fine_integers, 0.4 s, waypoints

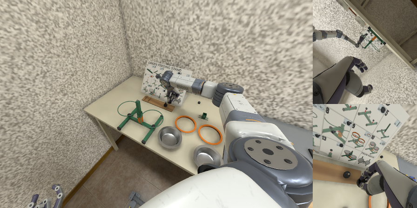R 594 -456 960, -5 20 -98, 14 -97 -21, 5, tips 14 35 124, 24 54 126, 5 56 124, -10 43 56, -22 42 52. L 384 272 994, 98 -8 18, 9 100 -3, 47, tips 15 -16 124, 24 -78 126, 6 -78 125, -10 -40 66, -22 -40 59. Base. Head -31 44. Camera 120 -43 1508, 62 -38 -69, -52 -85 0
59449,-45556,95994,-29263,-2074,488,485,1441,3503,12422,2372,5417,12576,546,5560,12446,-1001,4275,5649,-2172,4160,5150,38375,27193,99378,342,13879,-936,4733,1472,-1565,12415,2352,-7795,12552,603,-7800,12512,-972,-4041,6605,-2155,-3956,5927,0,0,0,-5492,7614

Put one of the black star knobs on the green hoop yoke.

58280,-38562,102699,-26587,-2562,1115,0,1635,4572,12111,2223,4839,12366,545,5190,12288,-1016,4293,5612,-2137,4161,5156,41413,18413,103376,2066,13404,-3272,4769,1485,-1536,12415,2349,-7807,12550,599,-7811,12508,-973,-4040,6610,-2138,-3957,5937,-19,-15,4,-5507,7616
